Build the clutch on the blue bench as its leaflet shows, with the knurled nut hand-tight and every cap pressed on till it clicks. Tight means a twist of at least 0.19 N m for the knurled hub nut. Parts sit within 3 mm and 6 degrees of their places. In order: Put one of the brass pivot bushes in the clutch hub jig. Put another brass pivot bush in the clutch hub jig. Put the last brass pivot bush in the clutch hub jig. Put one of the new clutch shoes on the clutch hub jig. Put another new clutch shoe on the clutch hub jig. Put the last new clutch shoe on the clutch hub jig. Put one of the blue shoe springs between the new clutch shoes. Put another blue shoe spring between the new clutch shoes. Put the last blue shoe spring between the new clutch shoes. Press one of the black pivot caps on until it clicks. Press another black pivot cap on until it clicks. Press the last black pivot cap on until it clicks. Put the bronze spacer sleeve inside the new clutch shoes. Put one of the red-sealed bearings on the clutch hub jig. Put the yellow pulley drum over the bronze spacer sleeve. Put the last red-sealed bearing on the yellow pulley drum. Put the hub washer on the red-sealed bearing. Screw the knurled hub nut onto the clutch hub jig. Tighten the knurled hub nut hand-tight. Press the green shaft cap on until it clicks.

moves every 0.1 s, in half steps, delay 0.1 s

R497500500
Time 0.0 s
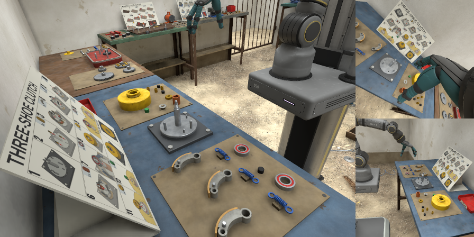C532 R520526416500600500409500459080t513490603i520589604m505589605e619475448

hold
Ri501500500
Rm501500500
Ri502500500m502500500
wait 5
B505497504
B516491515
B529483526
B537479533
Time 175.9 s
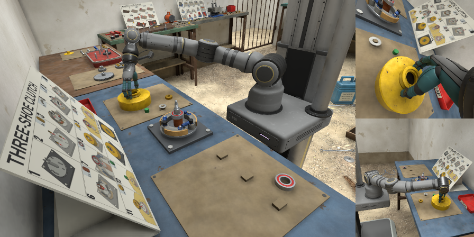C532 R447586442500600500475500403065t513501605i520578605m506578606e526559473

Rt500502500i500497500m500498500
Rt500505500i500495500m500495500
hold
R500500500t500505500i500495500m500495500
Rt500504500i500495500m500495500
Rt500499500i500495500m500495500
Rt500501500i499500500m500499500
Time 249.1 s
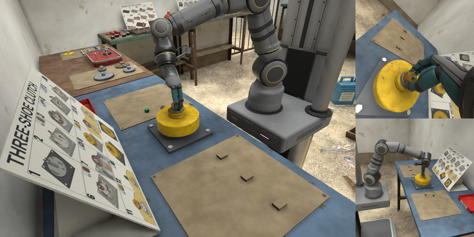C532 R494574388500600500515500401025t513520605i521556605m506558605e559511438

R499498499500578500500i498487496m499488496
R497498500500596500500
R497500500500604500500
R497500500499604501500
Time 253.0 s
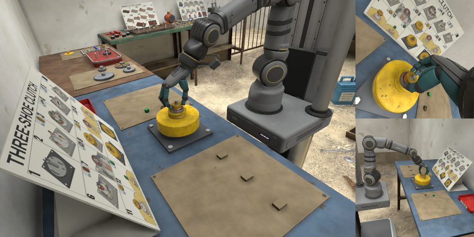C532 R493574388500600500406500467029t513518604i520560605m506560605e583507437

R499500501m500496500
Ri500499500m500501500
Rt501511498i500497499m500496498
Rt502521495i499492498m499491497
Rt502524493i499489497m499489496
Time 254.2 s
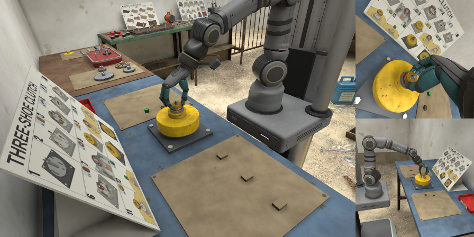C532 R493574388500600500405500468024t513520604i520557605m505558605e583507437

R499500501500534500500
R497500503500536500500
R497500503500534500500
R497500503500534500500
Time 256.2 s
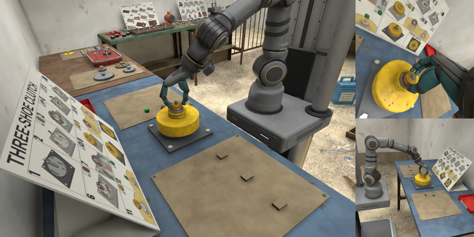C532 R493573388500600500400500508031t506517604i521560605m505561605e580507436

R463472539500506500500
R441500565500508500500t503501500
R426524584501512499500
R421536588500512500500
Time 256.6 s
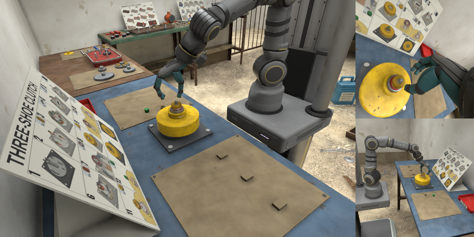C532 R486569396500600500401500511037t512515604i520564605m505564605e577507436

R420542590500512500500
R421546588500512500500e438510521
R426548587500512500500
R428550581499512501500
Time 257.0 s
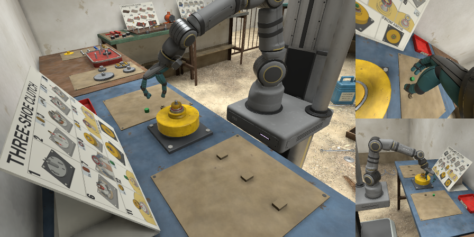C532 R472577411501600500402501519036t512515604i520564605m505564605e566509440

R445550564500510503500
R461544543501508501500
R479530522
R492518509
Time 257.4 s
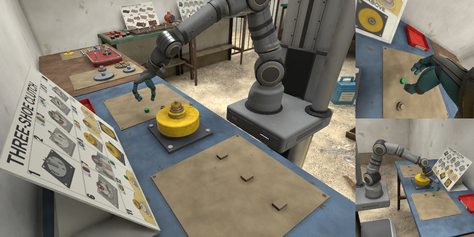C532 R463585422500600500403500525036t512515604i520564605m505564605e558512442

R497506503
hold
hold
R500516500t500502500i500498500m500497500
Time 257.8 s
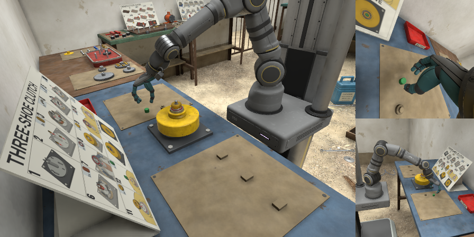C532 R462586423500600500403500525036t512515604i520564605m505564605e558512442

R501530499t500504500i500496500m500495500
R501540499i500496500m500495500
R500540497t500504500i500496500m500496500
R499532499i500497500
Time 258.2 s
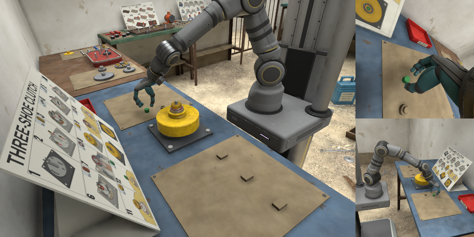C532 R462592422500600500403500525028t512518604i520560605m505559605e556513442

R499522501t501502500i500499500m500498499
R500510500t501511498i500495499m500494498
Rt500499500i500501500m500499500
Rt500507498i500496499m500497499
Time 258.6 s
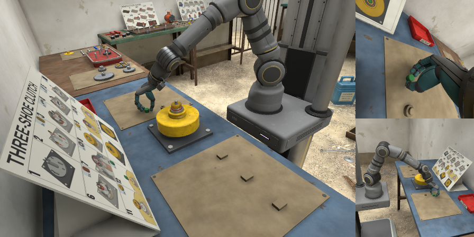C532 R462595422500600500403500525020t513524603i520557605m505555604e554513442

Rt500496501i500501501m500503501
hold
Rt500498502i500500501m500499501
Rt500503501i500495500m500496501
Rt500505500i500494500
Rt500506500i500494500m500495500
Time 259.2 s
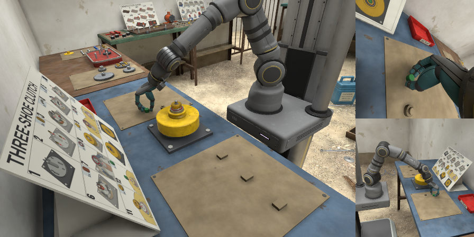C532 R462595422500600500403500525018t513523605i520554606m505554606e554513442

Rt500505500i500494500m500494500
Rt499500500i500497500m500494500
Rt500504499i500498499m500498499
Rt501509497i499497498m500498498
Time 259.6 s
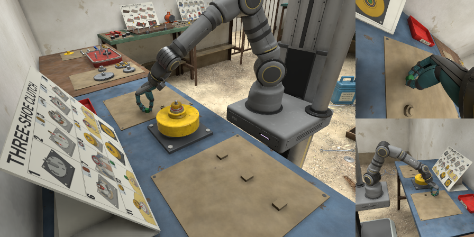C532 R462595422500600500403500525013t513524605i520550606m505550607e554513442

Rt501512496i499496498m500498497
Rt501509497i499497499
R500494500t500509498i499495499m500495498
R507474493
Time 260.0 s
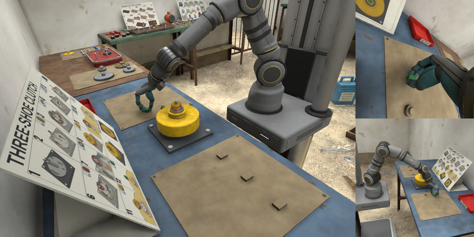C532 R462595422500600500403500525011t513527604i520551605m505551605e554513442

R515450481
R534432458
R552426439
R566426425t501510497
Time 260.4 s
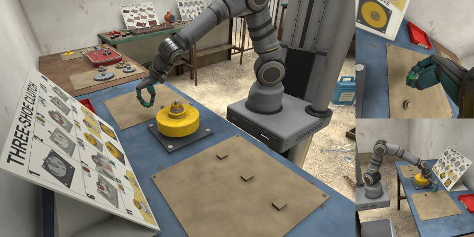C532 R468585416500600500403500525011t513527605i520550606m505551605e562510440

R573430420t501511497i499495498
R574432416t502512496i499494498m500494498
R574434416
R573436418
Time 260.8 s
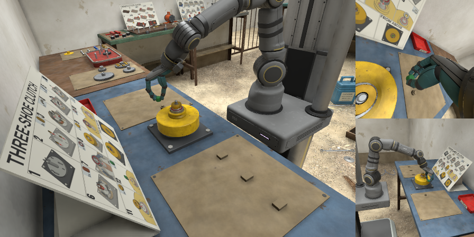C532 R479574404499600500403499525011t513527605i520550605m506551606e571508437

R570444421
R559464435
R544486451
R525500471
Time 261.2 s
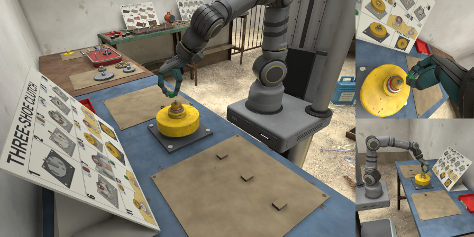C532 R491565390500600500403500525011t513527604i520550606m506551606e577507436

R510504487
hold
hold
hold
R499504501499500504500
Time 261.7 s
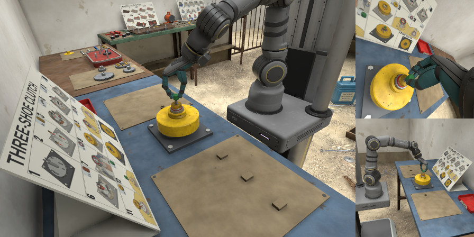C532 R494566388500600500403500525011t513527604i520550606m506551606e578507435

R499508501499500507500
R499512501
R497512500500500503500
R497514500
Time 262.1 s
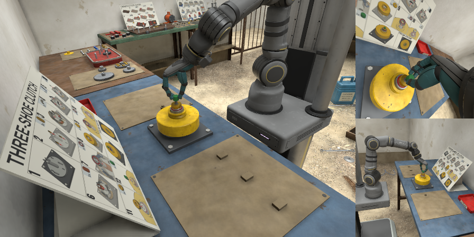C532 R493567388497600500403497525011t513527604i520550606m506551606e579507435

R500514500
R500510500
hold
hold
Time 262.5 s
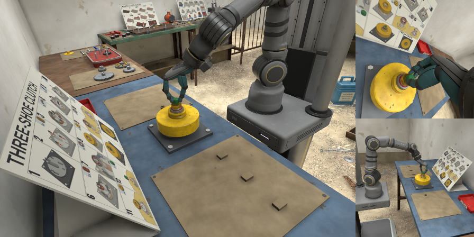C532 R493569388497600500403497525011t513527604i520550606m506551606e578507435

hold
R499502501t502517494i498491497m499491496
R499504501t502524491i498488496m499488494
R499508501t502524490i498488495
R497512500m499487494
